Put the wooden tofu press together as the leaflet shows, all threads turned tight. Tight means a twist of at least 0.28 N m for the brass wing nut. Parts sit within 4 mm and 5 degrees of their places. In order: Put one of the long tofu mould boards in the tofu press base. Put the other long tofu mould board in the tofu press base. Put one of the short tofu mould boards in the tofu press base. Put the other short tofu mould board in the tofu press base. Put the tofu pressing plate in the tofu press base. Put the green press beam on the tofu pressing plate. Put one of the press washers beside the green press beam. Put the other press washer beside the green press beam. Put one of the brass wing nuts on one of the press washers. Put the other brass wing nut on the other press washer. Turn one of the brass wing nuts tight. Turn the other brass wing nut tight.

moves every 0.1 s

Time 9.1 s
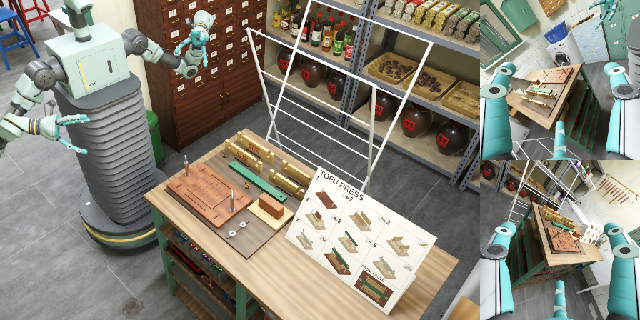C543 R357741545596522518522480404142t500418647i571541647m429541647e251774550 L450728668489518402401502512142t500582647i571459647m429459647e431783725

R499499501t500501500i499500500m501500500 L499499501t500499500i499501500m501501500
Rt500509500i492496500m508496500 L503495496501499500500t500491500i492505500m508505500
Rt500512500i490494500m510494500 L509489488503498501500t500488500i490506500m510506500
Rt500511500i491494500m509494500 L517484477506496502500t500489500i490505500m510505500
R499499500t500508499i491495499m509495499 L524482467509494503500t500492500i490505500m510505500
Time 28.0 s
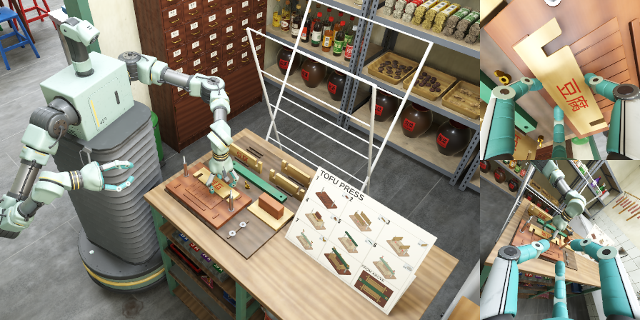C543 R408740492585522548552480417039t500472646i524514647m476514647e306774462 L484794527499600500431499428066t500550646i530480645m469480645e474731597

L500476501i490509497m512509496
L500466502
L499458502
L499457502m508510497
L499468501
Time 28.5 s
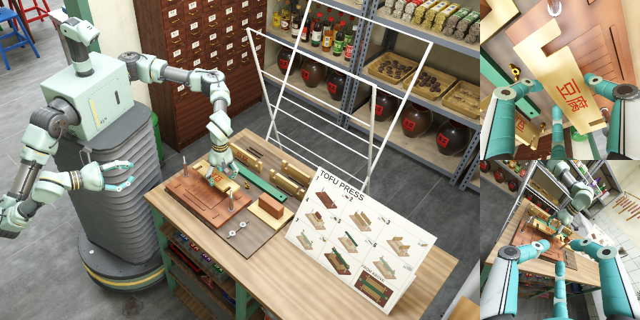C543 R408740492585522548552480417039t500472646i524514647m476514647e306774462 L484781527500600499431499428063t500549646i528479645m473479645e474722597

L500482501i493511497m506512497
hold
hold
Li492510497m508510497
hold
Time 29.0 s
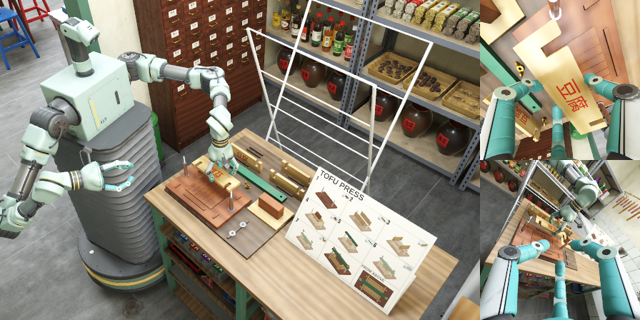C543 R408740492585522548552480417039t500472646i524514647m476514647e306774462 L484777527499600499431499428063t500549646i528479645m473479645e474719597

R506497506503500503500 L499490502498499501500
R519495513508500510500 L498476504495497502500
R533492519513500517500 L497463507489493505500
R541490523516501522500e562471466 L495459512482488509500e511506540
R544489524518502524500e576479474 L494460517476484512500
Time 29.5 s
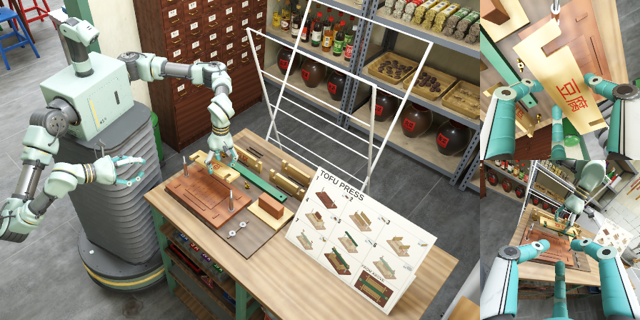C543 R417739496581528551554498416039t500472646i524514647m476514647e317767454 L483768528496599489436489424063t500549646i527479645m474479645e476717604

R546487526520503527500e587482482 L492462521473482515500
R550486528521504531500e595478488 L489462524471481518500
R554485530522505535500e600472495 L487463525470481520500
R559485533524508540500e604465505 L487465525472482521500
R564485536525512545500e605461515 L489469523477485519500
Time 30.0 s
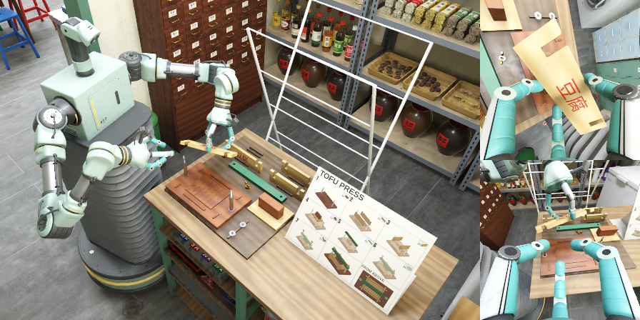C543 R440734509565548559534551421039t500472646i524514647m476514647e356758450 L478751536480581444468441426062t500549646i527479645m474478645e478732630

R564489539523515548500e600458525 L493477517485491513500
R561494539520516548500 L496488509492496507500
R548503535515514539500 Li493510497m507512497
R534510529510511528500
R518511519505507515500
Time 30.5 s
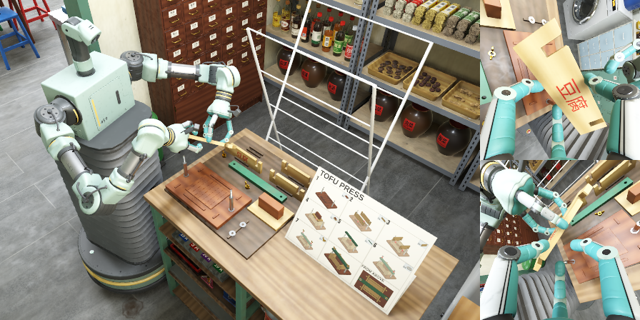C543 R462735524542566562481574435039t500472646i524514647m476514647e389743462 L477747539477573435478431431062t500549646i527479645m474479645e477738637

hold
hold
L498498500
hold
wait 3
L497498499
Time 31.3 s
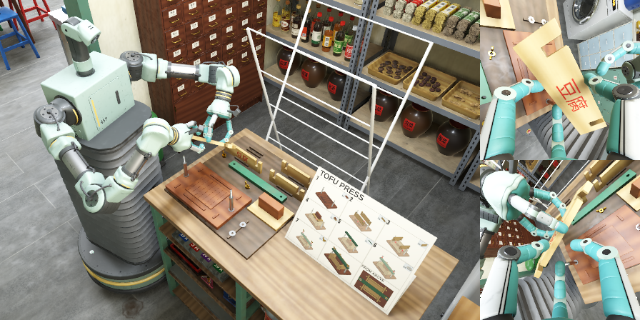C543 R463736526542566562478574436039t500472646i524514647m476514647e392743464 L477747539477573435478431431062t500549646i527479645m474479645e477738637

hold
hold
hold
hold
R503505507i499499499m501499499
R507511512t500503499i494496498m506497498
